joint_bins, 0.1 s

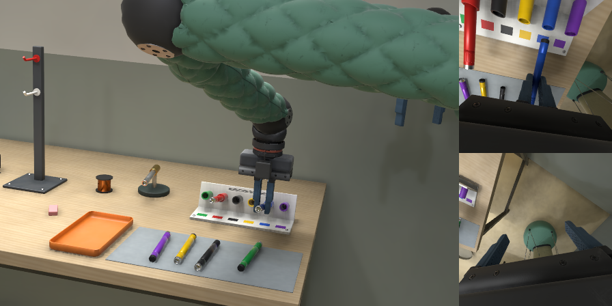R joints 87 39 -80 120 -89 98 -99, 637 -70 272, 0 0 -100, 0 -100 0, 110. L joints 102 53 -122 112 88 -67 16, 705 294 73, -1 1 -100, -67 -75 0, 13. Torso joints 689. Camera -299 962 509, 84 -48 -26, -48 -88 7

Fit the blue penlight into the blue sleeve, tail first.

128 128 128 128 128 128 128 255 127 127 128 127 128 128 128 0 128
